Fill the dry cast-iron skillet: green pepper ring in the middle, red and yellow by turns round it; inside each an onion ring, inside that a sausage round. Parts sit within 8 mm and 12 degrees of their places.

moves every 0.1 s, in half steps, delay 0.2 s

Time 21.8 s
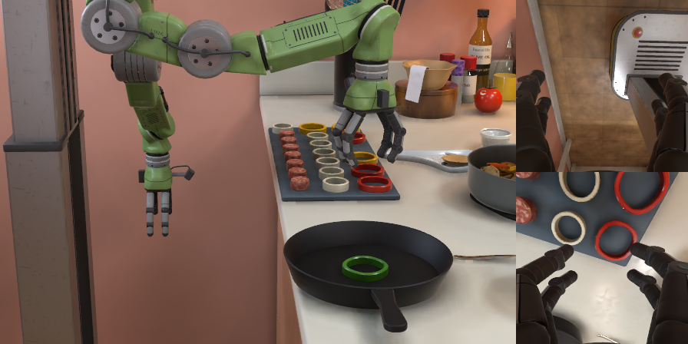C518 R553618629500600499592500539064t519460647i518541647m482540647r482460647e477566626 L439697744500600500503500400126t518574647i518426647m482426647r482574647e437583687

R508520572502508500500
R504524544502506498500
R500522518
R497512505
R496506499500500500500
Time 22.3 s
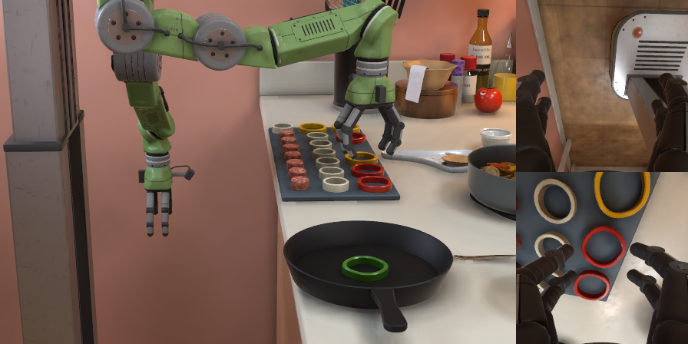C518 R556622651500600500595500532064t519460647i518541647m482540647r482460647e481565634 L439697745500600500503500400126t518574647i518426647m482426647r482574647e437583687

hold
hold
hold
hold
hold
R498500498
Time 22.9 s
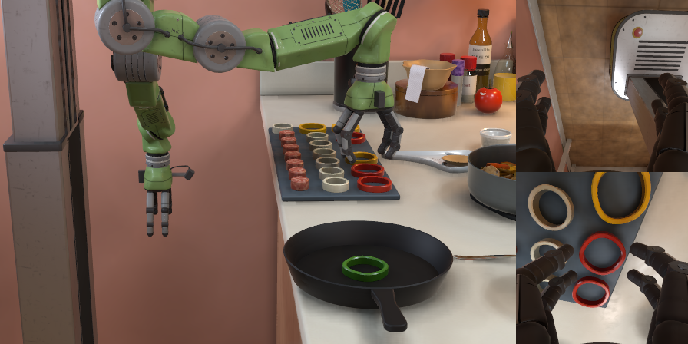C518 R556624652500600500595500531064t519460647i518541647m482540647r482460647e481566634 L439697744500600500503500400126t518574647i518426647m482426647r482574647e437583687

hold
R498500498
hold
hold
R500508500
R500520500
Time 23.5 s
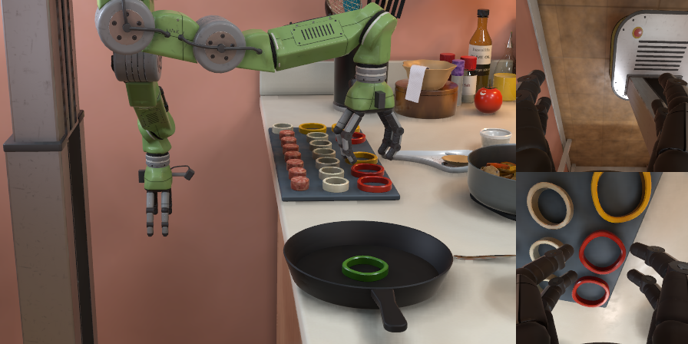C518 R556624651500600500595500531064t519460647i518541647m482540647r482460647e481566634 L439697744500600500503500400126t518574647i518426647m482426647r482574647e437583687

R500524498
R498522498
R498518500
R498512502
R498506502
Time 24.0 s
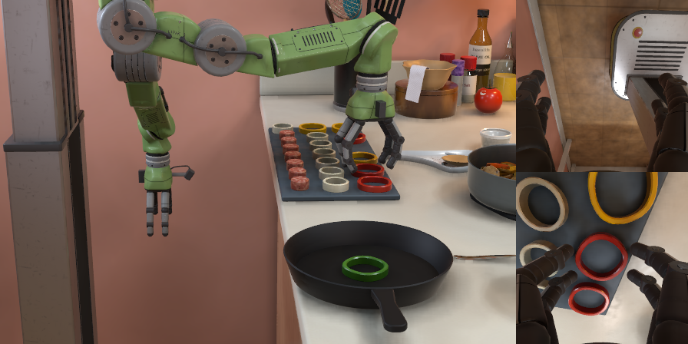C518 R556629651500600500595500531064t519460647i518541647m482540647r482460647e481568634 L439697744500600500503500400126t518574647i518426647m482426647r482574647e437583687

hold
hold
R498500500
Rt500505500i500495500m500495500r500505500
hold
Rt500505500i500495500m500495500r500505500
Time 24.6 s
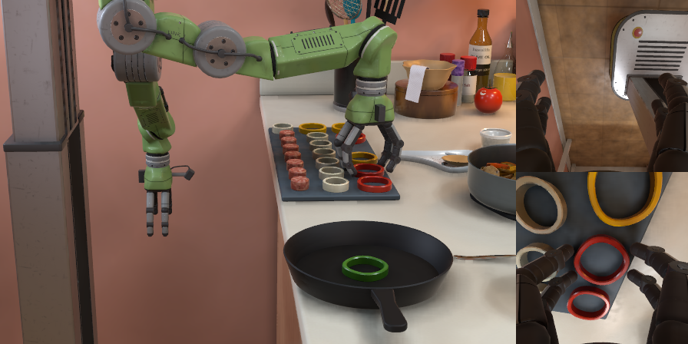C518 R556631651500600500595500531064t519460647i518541647m482540647r482460647e481568634 L439697744500600500503500400126t518574647i518426647m482426647r482574647e437583687

Rt500505500i500495500m500495500r500505500
Rt500499500i500495500m500500499r500505500
Rt500501500i500499500m500499500r500501500
Rt500504499i500494499m500493499r500506499
Rt500507499i500491498m500490499r500509498
